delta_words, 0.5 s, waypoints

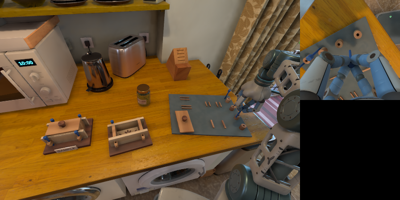R 473 492 438, 0 100 0, -96 0 -26, 8, tips 0 -12 156, 15 0 156, 0 15 156, -11 0 156. Base. Head 21 45. Camera 623, 0 71 71, 100 0 0

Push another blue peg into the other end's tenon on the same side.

R left 190 up 24 near 6 ccw 21 close 8t500521487i467500477m500466476r533500476 B500500500
